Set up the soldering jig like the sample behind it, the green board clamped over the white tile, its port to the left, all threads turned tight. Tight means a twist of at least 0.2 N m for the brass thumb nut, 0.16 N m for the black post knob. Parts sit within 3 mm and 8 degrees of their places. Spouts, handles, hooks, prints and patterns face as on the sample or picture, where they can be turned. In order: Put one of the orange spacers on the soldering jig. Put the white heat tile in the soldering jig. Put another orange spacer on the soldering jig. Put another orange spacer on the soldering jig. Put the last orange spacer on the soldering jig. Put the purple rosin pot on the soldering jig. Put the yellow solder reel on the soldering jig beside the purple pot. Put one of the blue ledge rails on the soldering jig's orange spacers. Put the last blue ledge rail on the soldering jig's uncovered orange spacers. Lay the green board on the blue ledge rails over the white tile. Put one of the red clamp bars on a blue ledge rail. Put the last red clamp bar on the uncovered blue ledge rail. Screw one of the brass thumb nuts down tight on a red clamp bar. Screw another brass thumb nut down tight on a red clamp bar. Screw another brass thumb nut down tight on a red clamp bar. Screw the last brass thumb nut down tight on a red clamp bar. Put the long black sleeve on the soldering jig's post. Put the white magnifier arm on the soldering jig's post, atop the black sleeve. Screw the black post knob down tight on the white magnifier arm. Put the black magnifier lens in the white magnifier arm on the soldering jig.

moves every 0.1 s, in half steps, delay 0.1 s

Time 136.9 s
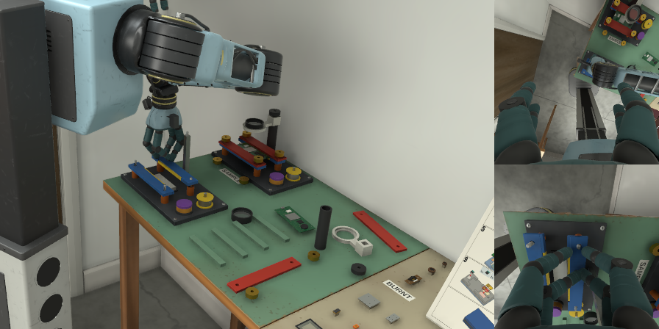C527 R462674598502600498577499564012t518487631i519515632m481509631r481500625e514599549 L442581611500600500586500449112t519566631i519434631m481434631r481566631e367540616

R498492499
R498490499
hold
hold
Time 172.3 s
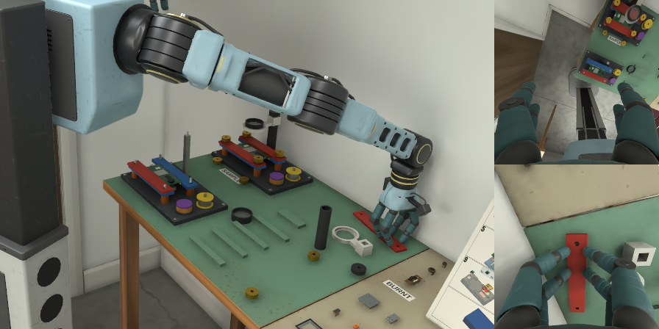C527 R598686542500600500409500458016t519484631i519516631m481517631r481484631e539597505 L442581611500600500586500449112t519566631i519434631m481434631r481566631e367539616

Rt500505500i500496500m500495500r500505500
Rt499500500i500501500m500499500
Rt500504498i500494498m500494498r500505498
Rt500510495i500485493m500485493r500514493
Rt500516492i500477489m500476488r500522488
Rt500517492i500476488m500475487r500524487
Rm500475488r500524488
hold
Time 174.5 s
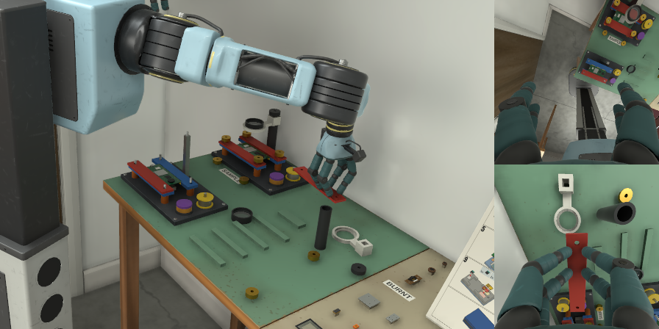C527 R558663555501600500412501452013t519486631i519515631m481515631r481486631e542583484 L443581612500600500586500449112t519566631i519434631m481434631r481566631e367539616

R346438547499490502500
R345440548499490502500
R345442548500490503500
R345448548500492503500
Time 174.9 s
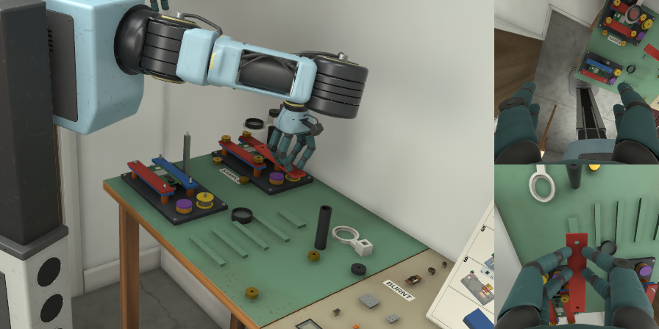C527 R534653562501600500415501448013t519486631i519515631m481515631r481486631e542582488 L443581612500600500586500449112t519566631i519434631m481434631r481566631e367539616

R342452549499492502500
R341458550499492502500e496510612
R339466549499492502500e486510624
R342480549502492501500e473512631
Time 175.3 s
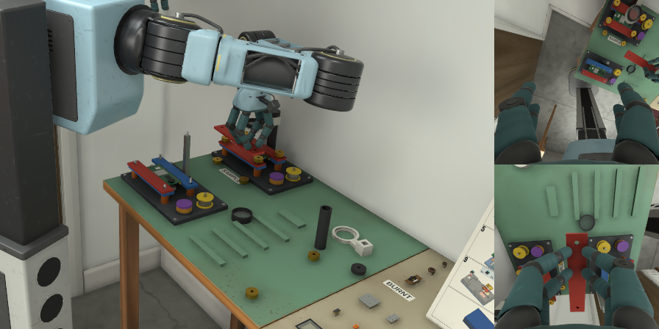C527 R510645570501600499417500444013t519486631i519515631m481515631r481486631e543584502 L443581612500600500586500449112t519566631i519434631m481434631r481566631e367539616

R346496547502492501500e463516631
R364522540
R388546532
R424574522502496501500
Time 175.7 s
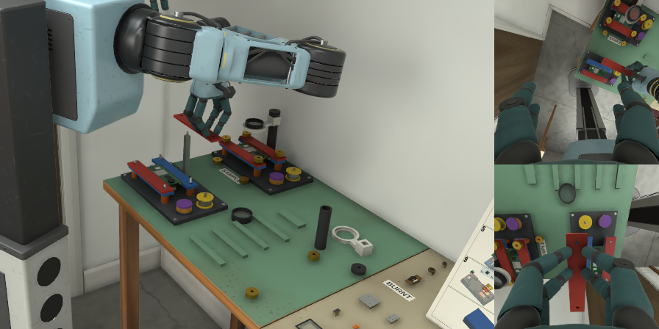C527 R486644578501600500420500441013t519486631i519515631m481515631r481486631e538586522 L442581612500600500586500449112t519566631i519434631m481434631r481566631e367539616

R454594512
R479602504
R493596499
R500580497
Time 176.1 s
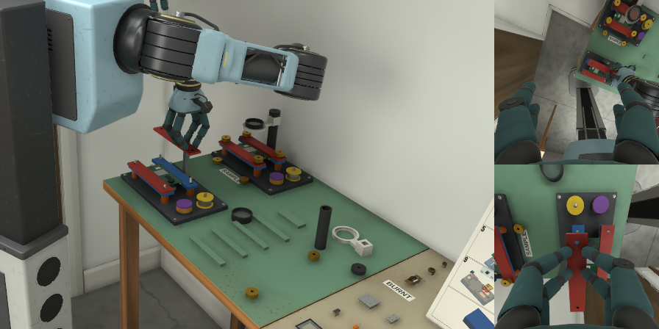C527 R476657581501600500420500439013t519486631i519515631m481515631r481486631e532593530 L442581612500600500586500449112t519566631i519434631m481434631r481566631e367539616

R500562497500500500500
R500538497
hold
hold
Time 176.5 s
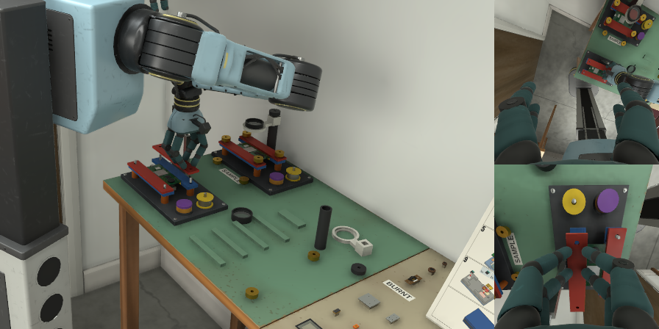C527 R476668581500600499421500439013t519486631i519515631m481515631r481486631e531598530 L442581612500600500586500449112t519566631i519434631m481434631r481566631e367539616

hold
hold
R500504497
R501508498
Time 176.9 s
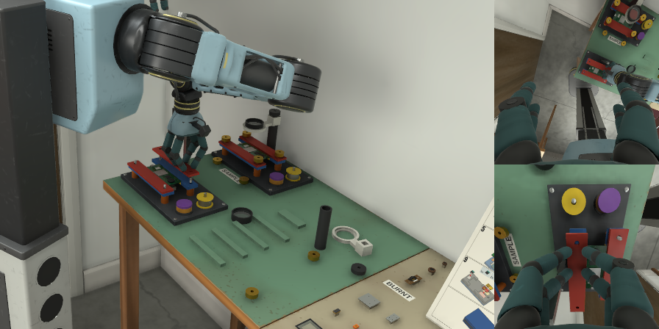C527 R476669581500600499421500439013t519486631i519515631m481515631r481486631e531598530 L442581612500600500586500449112t519566631i519434631m481434631r481566631e367539616

R501512498
R501514498
R500516497
R500516497
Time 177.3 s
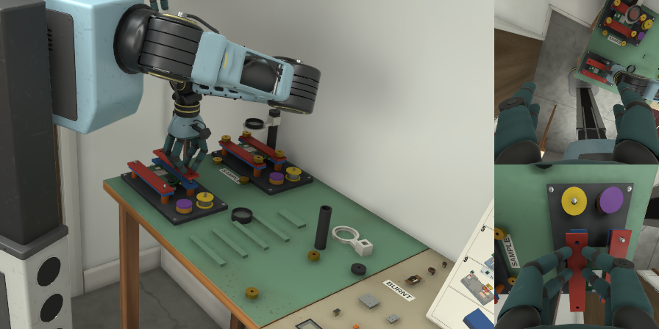C527 R476671581500600499421500439013t519486631i519515631m481515631r481486631e531599530 L442581612500600500586500449112t519566631i519434631m481434631r481566631e367539616

R498516499
R498516499
R498516499
R500514497
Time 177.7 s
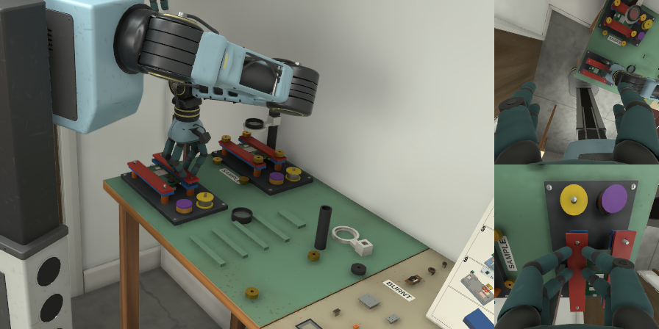C527 R476674581500600499421500439013t519486631i519515631m481515631r481486631e530600530 L442581612500600500586500449112t519566631i519434631m481434631r481566631e367539616

hold
hold
hold
hold
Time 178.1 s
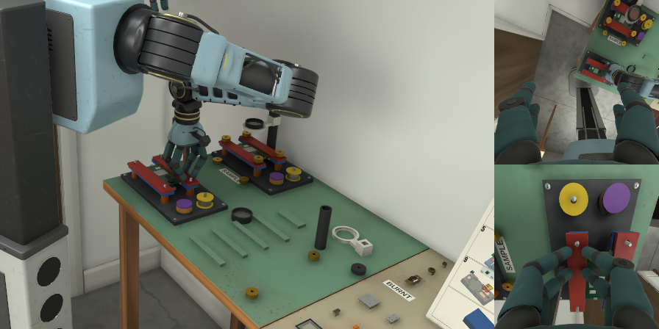C527 R476675580500600500421500439013t519486631i519515631m481515631r481486631e530601530 L442581612500600500586500449112t519566631i519434631m481434631r481566631e367539616

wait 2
Rt500516493
Rt500511495i500483492m500482492r500517492
Rt500500499i500496498m500496498r500503498
Rt500493500i500506500m500506500r500493500
Rt500491500i500508500m500508500r500491500
Ri500509501m500509501r500491501
Rt500497500i500505500m500507500r500495500
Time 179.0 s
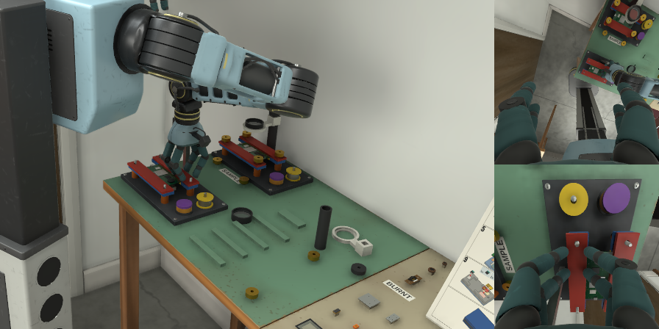C527 R476675580500600500421500439024t519479631i519520631m481519631r481481631e530601529 L442581612500600500586500449112t519566631i519434631m481434631r481566631e367539616

Ri500501500m500502500r500499500
hold
Rm500499500
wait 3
R500484500500496500500t500498500i500502500m500502500r500498500
R504468498500492500500
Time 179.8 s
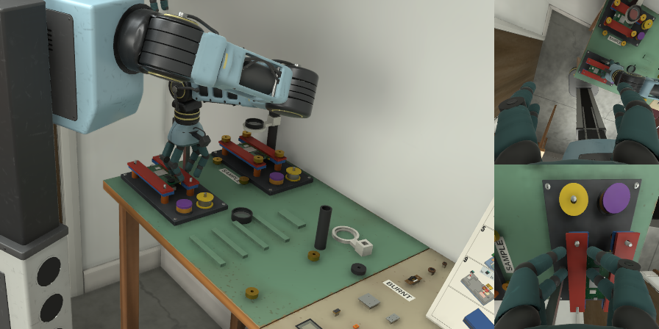C527 R476675580500600499421500439028t519478631i519522631m481523631r481478631e530601530 L442581612500600500586500449112t519566631i519434631m481434631r481566631e367539616

R522456497500476500500t500498500
R544454496500460500500
R569462493500440500500i500501500r500499500
R586470494500424500500e536452457
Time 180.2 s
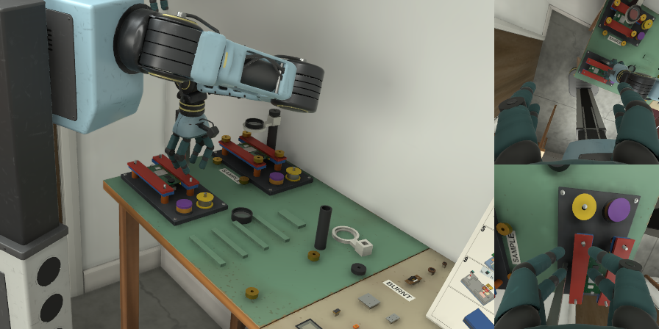C527 R480669580500600500430500429032t519476631i519524631m481524631r481476631e532598528 L442581612500600500586500449112t519566631i519434631m481434631r481566631e367539616

R593480495500414500500
R594488498500410500500
R589496507500408500500
R583502517500406500500
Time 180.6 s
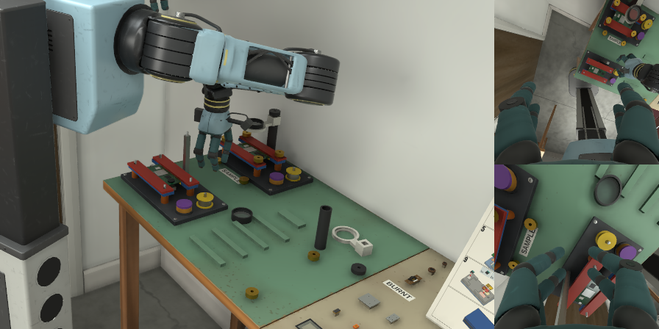C527 R495666580500600500469500405033t519476631i519525631m481524631r481476631e537591521 L442581612500600500586500449112t519566631i519434631m481434631r481566631e367539616

R575512534501406498500
R566522549501406498500
R548534561501410498500
R532542566501416498500
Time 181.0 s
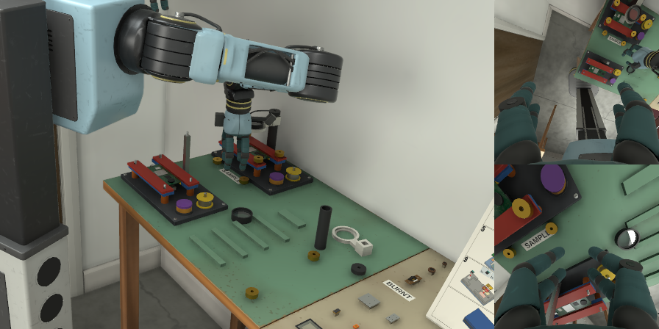C527 R507668586500600500519500402033t519476631i519525631m481524631r481476631e538589519 L442581612500600500586500449112t519566631i519434631m481434631r481566631e367539616

R514552560501428498500
R506556548501442498500
R500552528501460498500
R499544514503476500500
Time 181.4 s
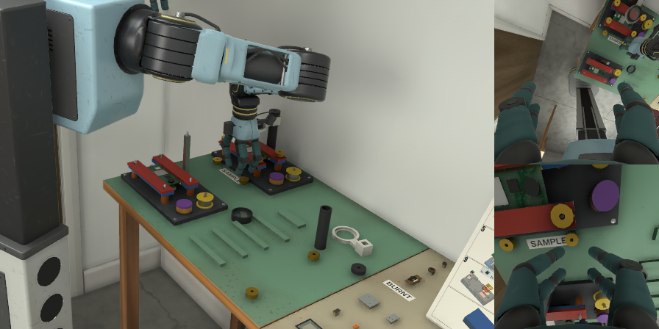C527 R510676595500600499554499416033t519476631i519525631m481524631r481476631e534592527 L442581612500600500586500449112t519566631i519434631m481434631r481566631e367539616

R498530503
hold
hold
hold
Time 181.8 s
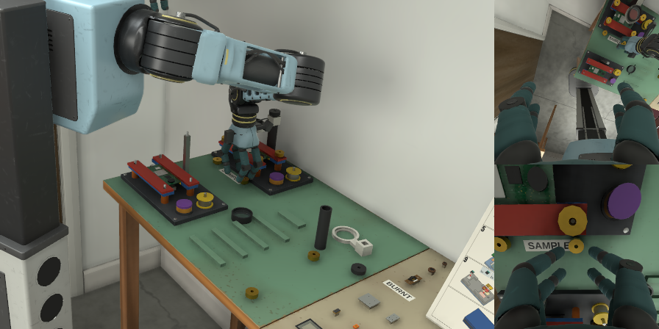C527 R510681596500600500561500420033t519476631i519525631m481524631r481476631e532595530 L442581612500600500586500449112t519566631i519434631m481434631r481566631e367539616

hold
hold
hold
R497498500
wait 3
R498498499
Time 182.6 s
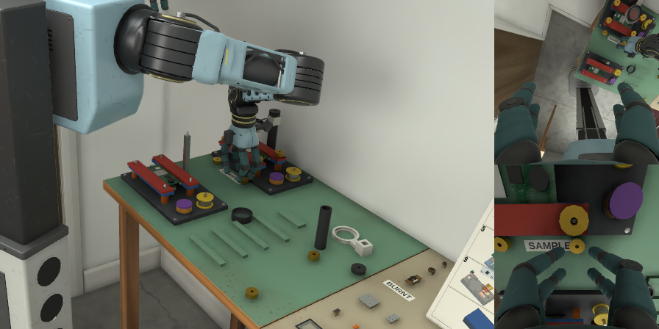C527 R510681596500600500560500420033t519476631i519525631m481524631r481476631e532595530 L442581612500600500586500449112t519566631i519434631m481434631r481566631e367539616

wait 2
R500504497
R500512497
R500518497
R500522497
R500520497
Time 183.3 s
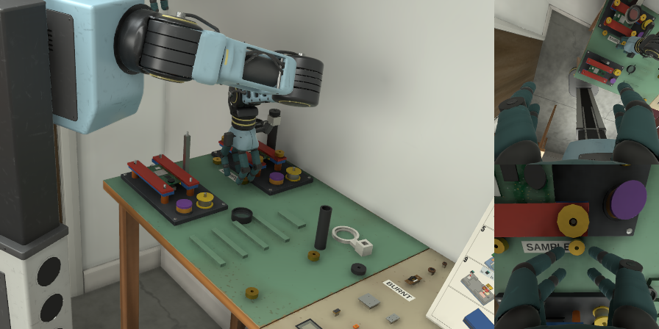C527 R510683596500600500560500420033t519476631i519525631m481524631r481476631e532595530 L442581612500600500586500449112t519566631i519434631m481434631r481566631e367539616

R500518497
R498514499
R498510499
hold
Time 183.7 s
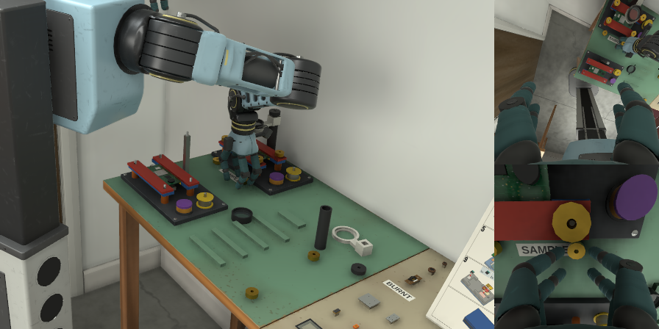C527 R510686596500600500561500420033t519476631i519525631m481524631r481476631e531597530 L442581612500600500586500449112t519566631i519434631m481434631r481566631e367539616

hold
hold
Rt500504500i500495500m500495500r500505500
hold
Rt500504500m500495500r500505500
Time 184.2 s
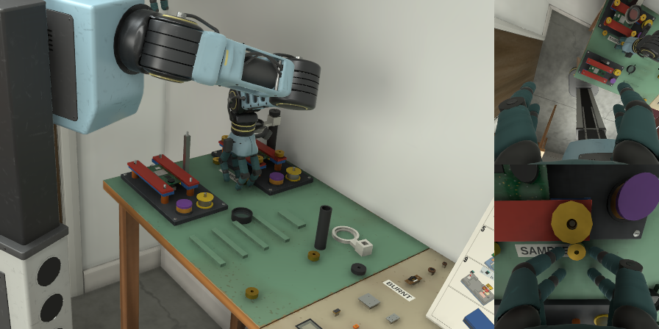C527 R510686596500600500561500420032t519476631i519524631m481524631r481476631e531597530 L442581612500600500586500449112t519566631i519434631m481434631r481566631e367539616

Rt500504500i500495500m500495500r500505500
Rt500504500i500495500m500495500r500505500
Rt500499500i500500501m500495500r500505500
Rt500499500i500501500m500495500r500505500
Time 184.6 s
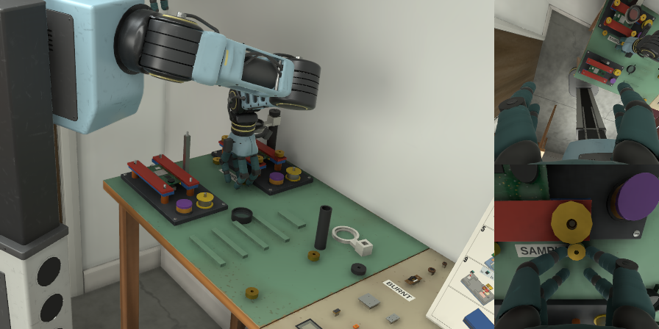C527 R510686596500600500560500420023t519481631i519520631m481518631r481482631e531597530 L442581612500600500586500449112t519566631i519434631m481434631r481566631e367539616

Rm500495500r500505500
Rm500495500r500505500
Rm500495500r500505500
Rm500495500r500505500
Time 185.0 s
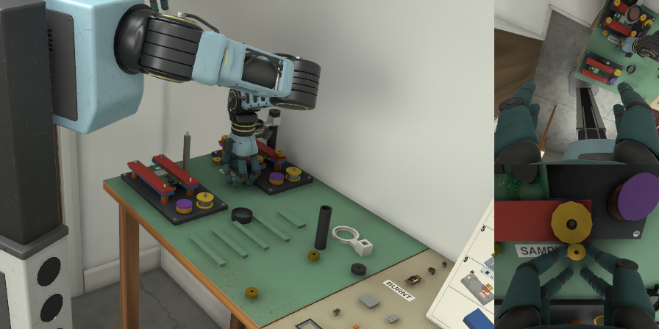C527 R510686596500600500560500420025t519479631i519520631m481512631r481488631e531597530 L442581612500600500586500449112t519566631i519434631m481434631r481566631e367539616

Rm500495500r500505500
Rm500495500r500505500
Rt500504499i500494498m500495498r500504498
Rt500511496i500482494m500485492r500514492
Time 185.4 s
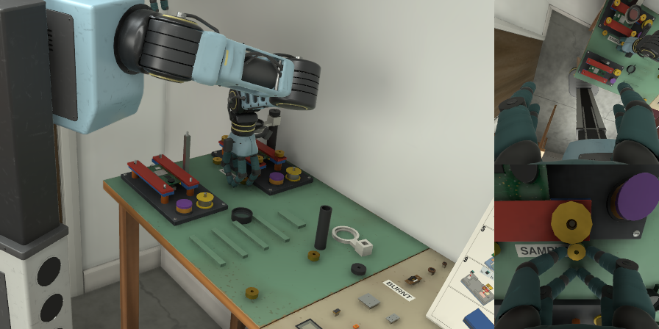C527 R510686596500600500560500420025t519479631i519521631m481507631r481493631e531597530 L442581612500600500586500449112t519566631i519434631m481434631r481566631e367539616

Rt500502500i500498500m500497500r500503500
Rt500506498i500490497m500489495r500511496
Rt500513495i500480491m500480488r500520489
Rt500519492i500472486m500472482r500528482
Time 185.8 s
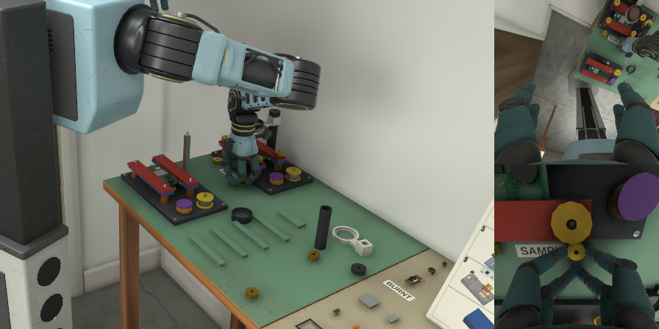C527 R510686596500600500560500420022t519481631i519519631m481506631r481494631e531597530 L442581612500600500586500449112t519566631i519434631m481434631r481566631e367539616

hold
hold
Rt500517493
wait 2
R498482499500498500500
R498462499500494500500
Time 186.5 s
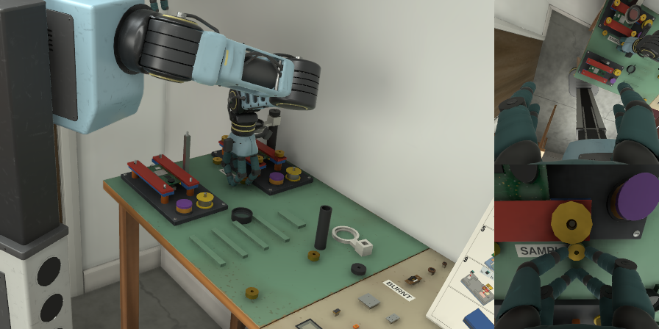C527 R510686596500600500560500420019t519483630i519517631m481505631r481495631e531597530 L442581612500600500586500449112t519566631i519434631m481434631r481566631e367539616

R498432503500482500500
R494410511500468500500
R490392525500452500500e506446518
R485384542498438499500e496444530
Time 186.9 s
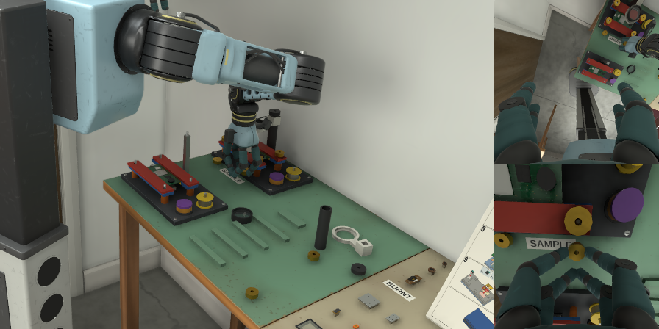C527 R510678597500600501566501425019t519483630i519517631m481505631r481495631e533593530 L442581612500600500586500449112t519566631i519434631m481434631r481566631e367539616

R477386558498428499500
R467396574498422499500
R454412584500418500500
R443428588500414500500
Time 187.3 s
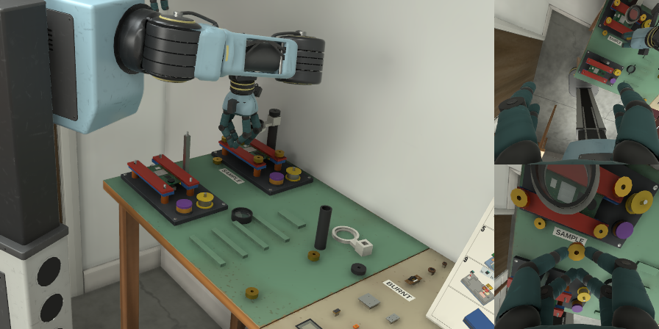C527 R507661605500600500589500454019t519483630i519518631m481505631r481495631e531585535 L442581612500600500586500449112t519566631i519434631m481434631r481566631e367539616

R427450585500412500500
R412470576500412500500
R398494552500412500500
R389512524503414500500
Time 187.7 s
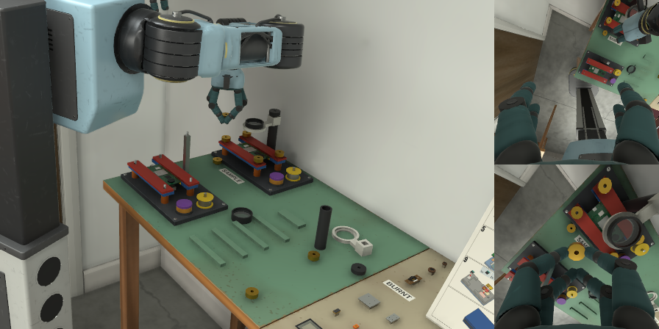C527 R497652619500600499600500499019t519483630i519517631m481505631r481495631e521582548 L442581612500600500586500449112t519566631i519434631m481434631r481566631e367539616

R386528489503414500500
R391536460502416501500
R400540433502418501500
R409542418500424500500
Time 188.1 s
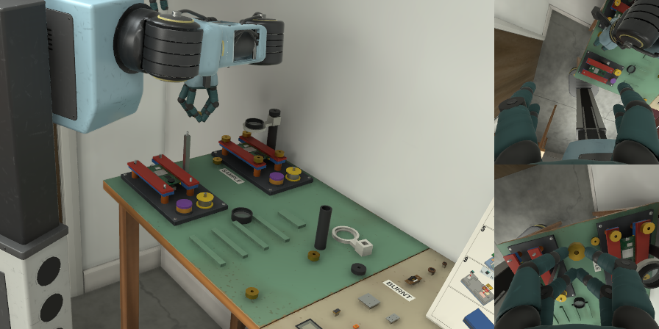C527 R479655621501600500589500545019t519483630i519517631m481505631r481495631e513584554 L442581612500600500586500449112t519566631i519434631m481434631r481566631e367539616

R424540412500434500500
R439538416499446502500
R456538427499458502500
R469538442499470502500
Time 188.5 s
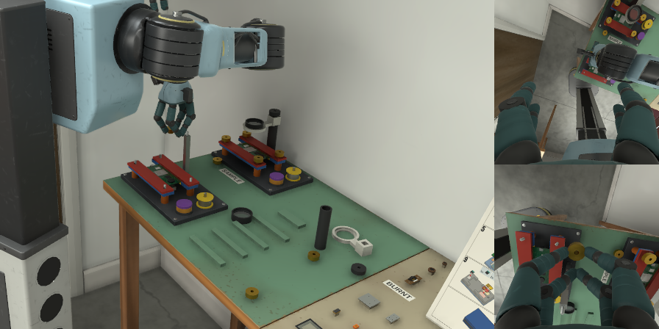C527 R466661608501600500566499575019t519483630i519517631m481505631r481495631e515586552 L442581612500600500586500449112t519566631i519434631m481434631r481566631e367539616

R483538464499482502500
R492534481
R496524492
R499514494500498500500
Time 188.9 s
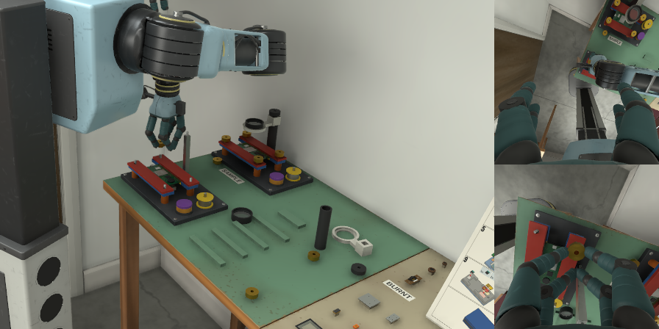C527 R462667601500600500555500583019t519483630i519517631m481505631r481495631e515589551 L442581612500600500586500449112t519566631i519434631m481434631r481566631e367539616

R500504497
hold
hold
R501504498
R503508500
